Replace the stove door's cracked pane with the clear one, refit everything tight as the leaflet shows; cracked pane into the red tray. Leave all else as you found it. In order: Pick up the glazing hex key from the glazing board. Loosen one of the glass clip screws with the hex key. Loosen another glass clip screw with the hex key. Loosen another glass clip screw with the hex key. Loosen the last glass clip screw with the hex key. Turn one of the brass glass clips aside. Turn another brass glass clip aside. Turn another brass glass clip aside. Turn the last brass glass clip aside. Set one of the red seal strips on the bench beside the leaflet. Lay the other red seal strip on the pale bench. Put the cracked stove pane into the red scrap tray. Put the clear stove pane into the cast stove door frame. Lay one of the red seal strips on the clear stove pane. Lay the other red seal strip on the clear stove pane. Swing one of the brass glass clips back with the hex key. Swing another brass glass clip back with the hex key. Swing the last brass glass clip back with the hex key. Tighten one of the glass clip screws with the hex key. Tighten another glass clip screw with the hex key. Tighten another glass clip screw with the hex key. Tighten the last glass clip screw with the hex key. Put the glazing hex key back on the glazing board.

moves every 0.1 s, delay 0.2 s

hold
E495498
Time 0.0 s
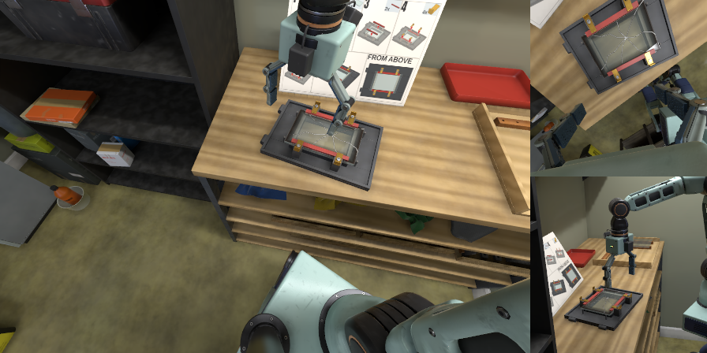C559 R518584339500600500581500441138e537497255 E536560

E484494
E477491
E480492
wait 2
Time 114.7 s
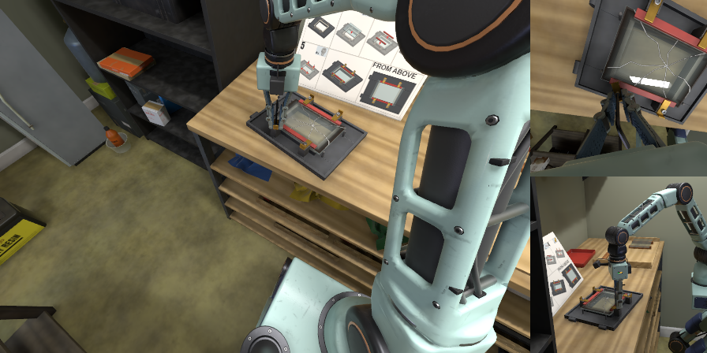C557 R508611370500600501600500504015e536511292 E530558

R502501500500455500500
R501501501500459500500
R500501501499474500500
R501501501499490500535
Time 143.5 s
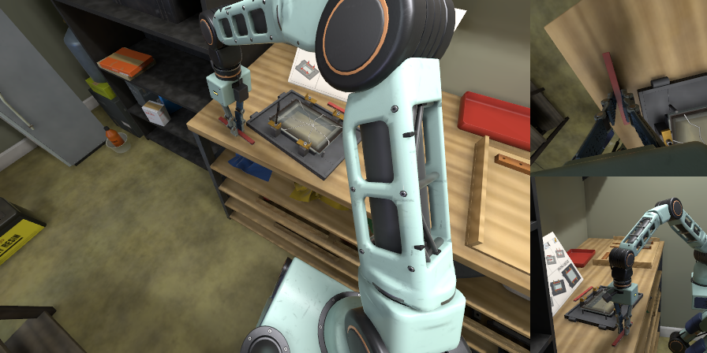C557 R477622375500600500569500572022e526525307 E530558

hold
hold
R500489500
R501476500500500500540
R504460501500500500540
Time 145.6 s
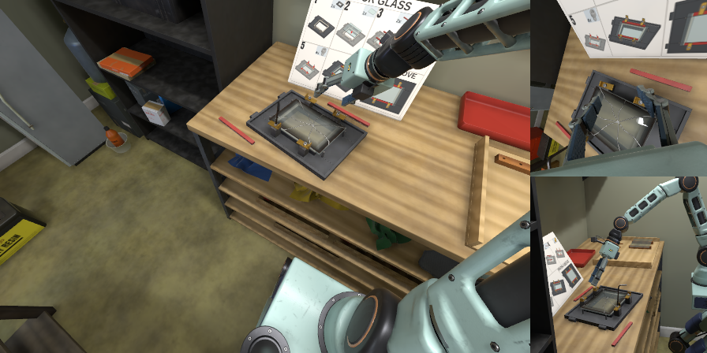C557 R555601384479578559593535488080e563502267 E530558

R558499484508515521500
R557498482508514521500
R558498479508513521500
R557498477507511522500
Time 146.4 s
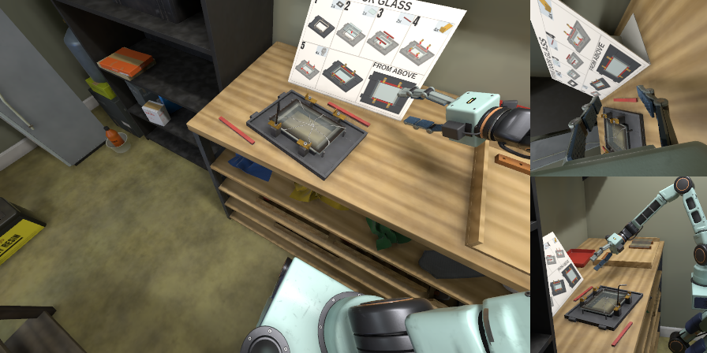C557 R605600367470544585544585472080e594513249 E530558

R511500493
hold
hold
hold
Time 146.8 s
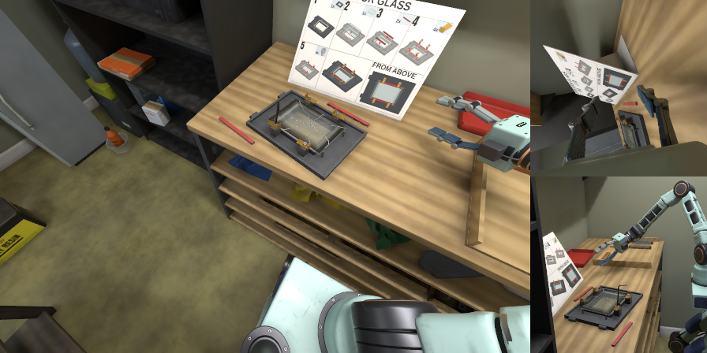C557 R617600360468534588527593474080e600517245 E530558

R500500501 B499501500
B496505500
B492511500
B488516500
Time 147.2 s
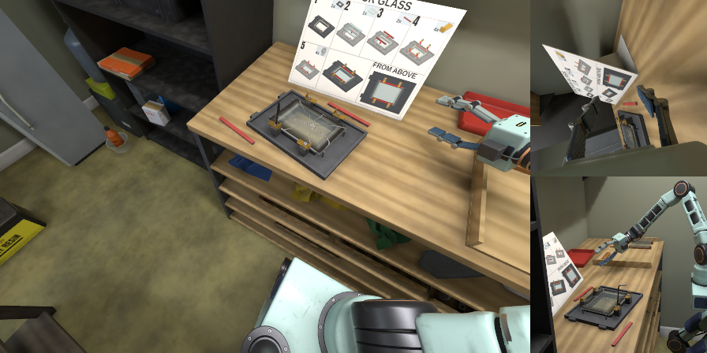C557 R616600360468534588528593474080e599517246 E530558

B484521500
B480526500
B477530500
B475533501
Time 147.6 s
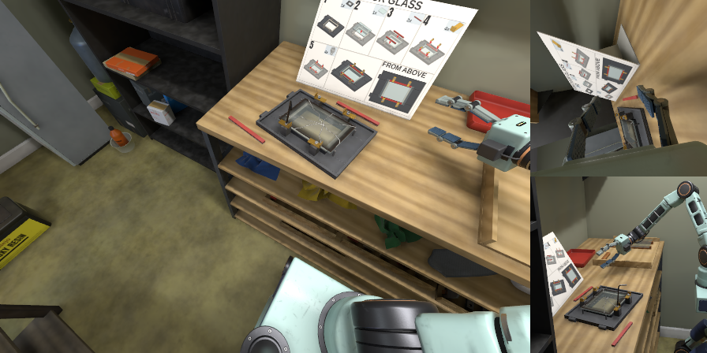C557 R616600360468534588528593474080e599517246 E530558

B474534501
B473536500
B473536500
B473536500
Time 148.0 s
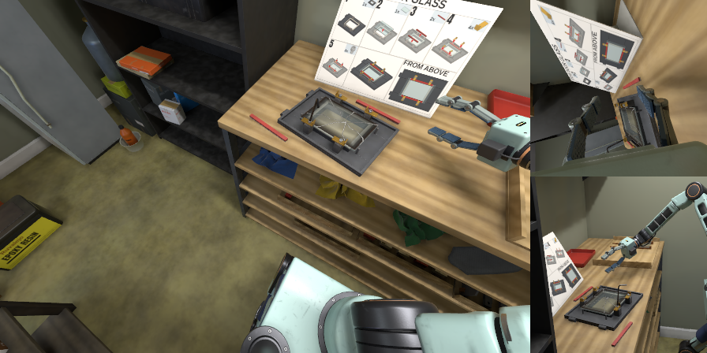C557 R617599360468534588528593474080e600517246 E530558

B474534500
B475532500
B478528501
B481525501
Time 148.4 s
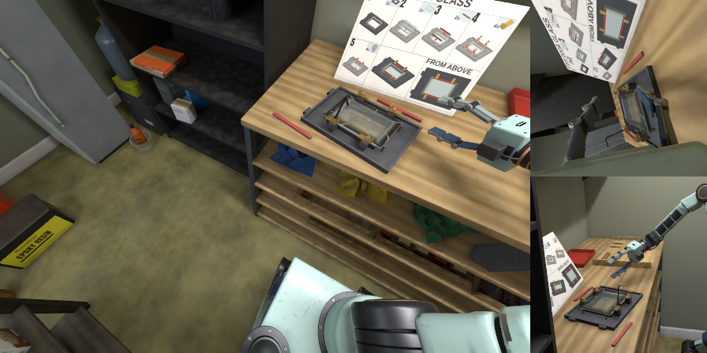C557 R617599360468534588528593474080e600517246 E530558

B485520500
B489515500
B493509500
B497504500
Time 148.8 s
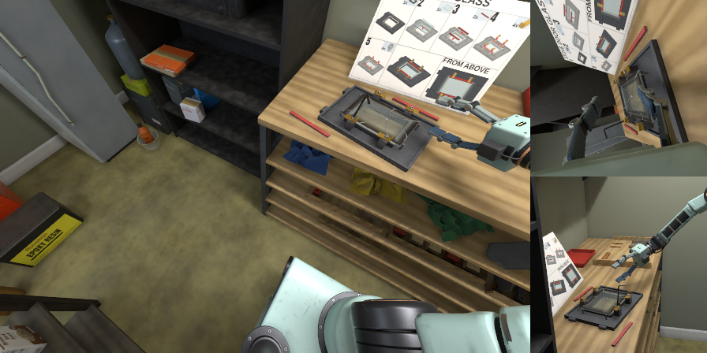C557 R617599360468534588528593474080e600517246 E530558

hold
hold
R497511503500501500500
R493522507
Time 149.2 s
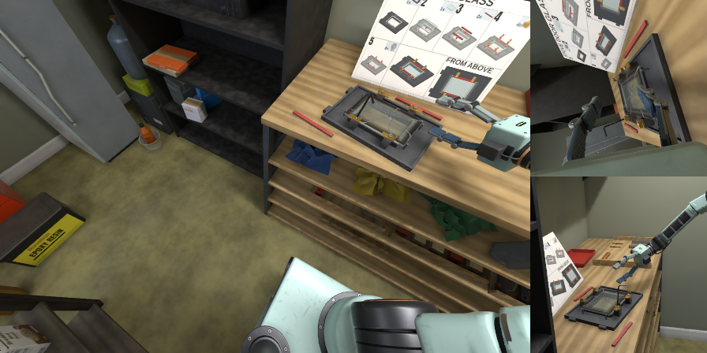C557 R617600360468534588528593474080e599517246 E530558

R492525508500501501500
R492521507
R493513506
R493507507
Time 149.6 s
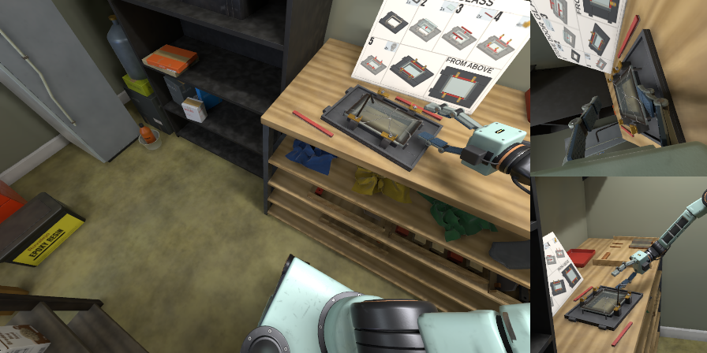C557 R614609363469534589527593474080e605522247 E530558

R494503506
R495501505500500500497
R496497503
R497494502500500500488
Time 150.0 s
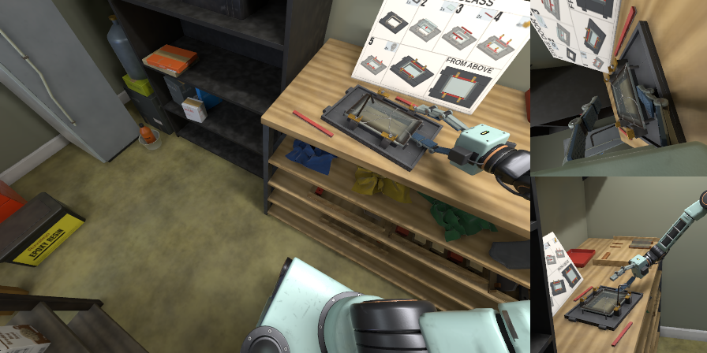C557 R611611366469534589527593474080e606523249 E530558

R497493502
R496493503500500500477
R495493503
R494493503501499500469
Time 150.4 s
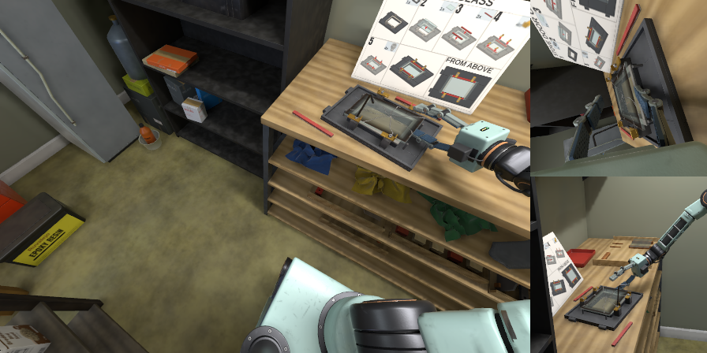C557 R610609366470535589527593473063e604521249 E530558

R494493504
R495494505501500500476
R496494504
R496495504500499500485
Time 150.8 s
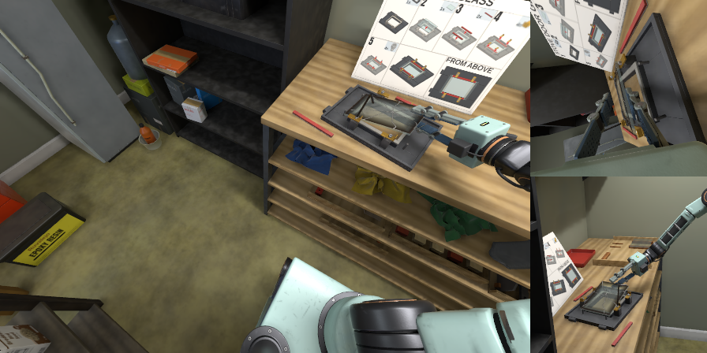C557 R608606368470534589527593473027e602519249 E530558

R498497503
R499498502
hold
R500499501501500500488
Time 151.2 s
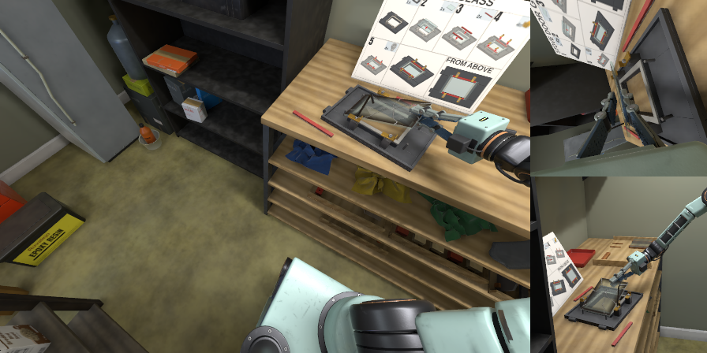C557 R607604369469535589527592473012e601519250 E530558

hold
R500500500
hold
hold
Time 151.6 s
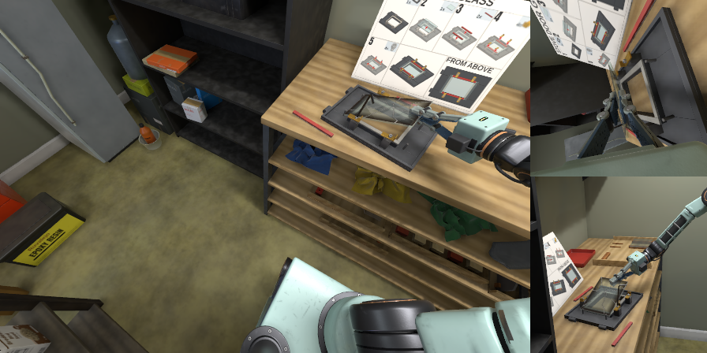C557 R607604369469534589527593474004e602519250 E530558

hold
R500494500
R500487500
R500474500
R500467500
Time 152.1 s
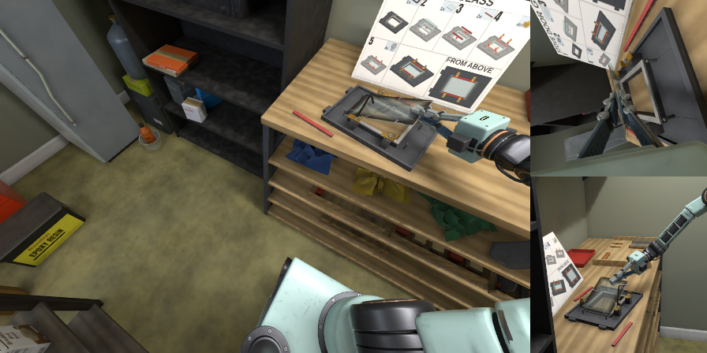C557 R607602369469534589528592474004e600517250 E530558

R503471502
R505483505
R505492504
hold
